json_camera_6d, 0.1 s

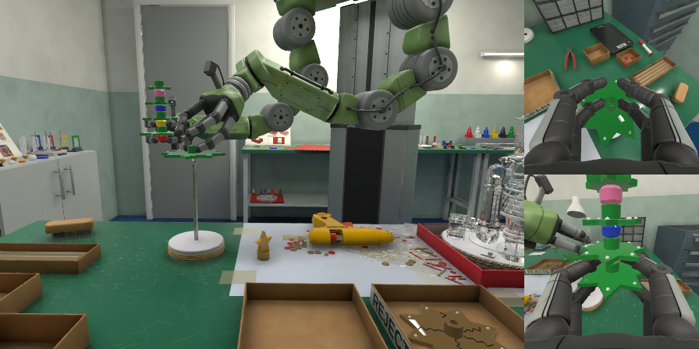R -233 -100 752, 4 18 -98, -100 0 -4, 18, tips 19 -16 146, 18 18 146, -18 17 146, -18 -16 146. L -135 -69 606, -48 68 -55, -81 -11 57, 13, tips 18 15 147, 18 -14 147, -18 -16 147, -18 16 147. Base. Camera 270, 1 -98 -18
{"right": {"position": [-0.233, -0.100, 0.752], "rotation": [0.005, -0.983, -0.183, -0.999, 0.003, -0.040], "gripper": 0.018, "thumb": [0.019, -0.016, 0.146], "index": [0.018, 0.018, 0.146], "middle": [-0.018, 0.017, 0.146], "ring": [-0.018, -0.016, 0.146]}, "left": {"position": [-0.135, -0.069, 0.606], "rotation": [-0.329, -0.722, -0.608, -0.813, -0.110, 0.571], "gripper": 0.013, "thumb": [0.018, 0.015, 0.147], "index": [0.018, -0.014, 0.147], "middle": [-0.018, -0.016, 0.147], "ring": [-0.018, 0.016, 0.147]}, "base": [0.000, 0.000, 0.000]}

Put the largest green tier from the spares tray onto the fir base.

{"right": {"position": [-0.233, -0.100, 0.752], "rotation": [0.006, -0.983, -0.182, -0.999, 0.002, -0.040], "gripper": 0.003, "thumb": [0.019, -0.002, 0.140], "index": [0.017, -0.002, 0.139], "middle": [-0.019, 0.000, 0.140], "ring": [-0.019, 0.003, 0.138]}, "left": {"position": [-0.136, -0.059, 0.607], "rotation": [-0.327, -0.725, -0.607, -0.812, -0.113, 0.573], "gripper": 0.013, "thumb": [0.019, 0.015, 0.147], "index": [0.018, -0.014, 0.147], "middle": [-0.018, 0.001, 0.140], "ring": [-0.018, -0.001, 0.140]}, "base": [0.000, 0.000, 0.000]}
